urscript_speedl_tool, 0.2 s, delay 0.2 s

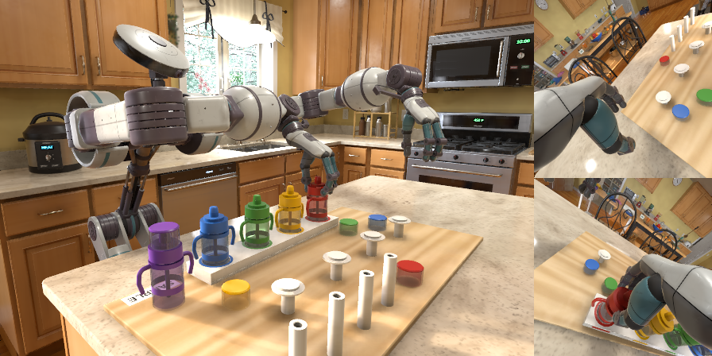R 148 242 1005, 5 100 -7, 65 -9 -75, 48, tips 20 20 153, 35 89 154, 8 89 155. L 452 151 1062, 0 100 0, -32 0 95, 71, tips 21 -12 153, 34 -103 155, 9 -104 154. Base. Camera 373, 0 21 98, 100 0 0

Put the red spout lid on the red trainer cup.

speedl(in_tool([-0.003, 0.009, -0.002, 0.06, -0.20, 1.92]), a=5) # right
rq_move(183) # right
set_thumb([0.000, 0.000, 0.000]) # right
set_index([0.000, 0.000, 0.000]) # right
set_middle([0.000, 0.000, 0.000]) # right
speedl(in_tool([0.000, 0.000, 0.000, 0.00, 0.00, 0.00]), a=5) # left
rq_move(101) # left
set_thumb([0.000, 0.000, 0.000]) # left
set_index([0.000, 0.000, 0.000]) # left
set_middle([0.000, 0.000, 0.000]) # left
set_base([0.000, 0.000, 0.00])
